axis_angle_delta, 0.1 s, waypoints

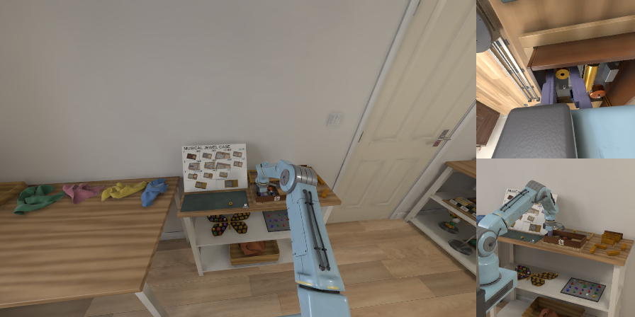R 717 -34 840, 0 0 -100, 100 7 0, 19. Base. Camera 29 176 1535, 85 -8 -52, -10 -100 0

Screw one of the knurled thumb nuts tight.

position: 0.1 0.4 0.0; rotation: 0.00 0.00 -1.00 27.0; gripper: 0.0
base: 0.0 0.0 0.0
